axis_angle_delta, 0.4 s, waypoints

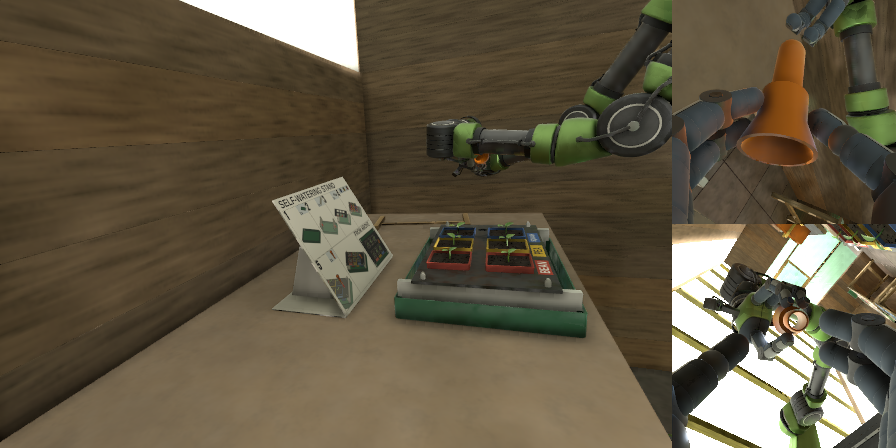R 563 -284 256, -4 100 -5, -73 -7 -68, 44, tips 0 -31 145, 12 30 146, -12 30 146. L 529 -155 277, -19 -83 -52, -36 -44 83, 30, tips 0 23 145, 12 -21 145, -12 -26 147. Base. Camera 484 957 356, 40 -89 -22, -92 -39 -9

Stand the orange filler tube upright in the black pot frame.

right position: 0.9 -3.0 -0.9; rotation: -0.94 -0.31 0.13 0.2; thumb: 0.0 0.1 0.0; index: 0.0 0.0 0.0; middle: 0.0 0.0 0.0
left position: -0.3 2.0 -3.5; rotation: 0.88 0.47 0.07 24.5; gripper: 1.5; thumb: 0.0 -0.8 -0.3; index: 0.0 0.4 -0.1; middle: 0.0 1.2 -0.3
base: 0.0 0.0 0.0
